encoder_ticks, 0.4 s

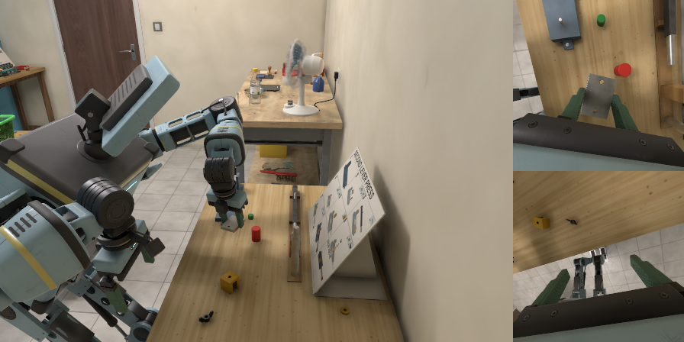R joints 150 70 -88 129 -60 95 -117, 364 -268 212, 0 19 -98, 0 -98 -19, 110. L joints 144 30 -107 118 -81 91 -21, 442 154 94, 6 26 -96, 97 -25 0, 48. Torso joints 324. Base. Camera 734 -786 732, -20 88 -43, 98 22 -1
3758,2842,1043,3511,1371,3132,720,110,3688,2394,829,3386,1121,3082,1809,48,324,0,0,2048

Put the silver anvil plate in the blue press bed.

3758,2842,1043,3511,1371,3132,721,110,3689,2395,830,3386,1122,3083,1809,38,324,9,62,2072
